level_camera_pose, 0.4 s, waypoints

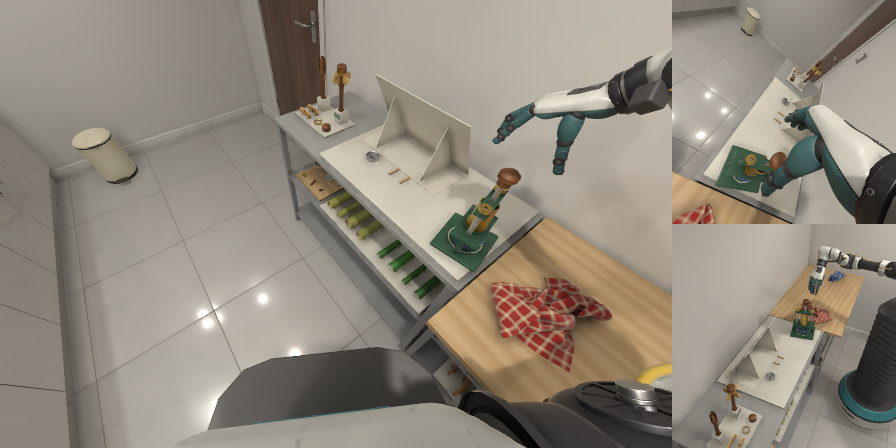R 365 311 408, 1 100 2, -60 -1 80, 96, tips 15 -12 123, 21 106 124, 4 106 126, -12 107 121, -28 104 102. Base. Camera 705, 0 79 61, 100 0 0
R591578352501600502440499580096t500500500i500500500m500500500r500500500l500500500 B500500500

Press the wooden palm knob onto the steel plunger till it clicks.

done
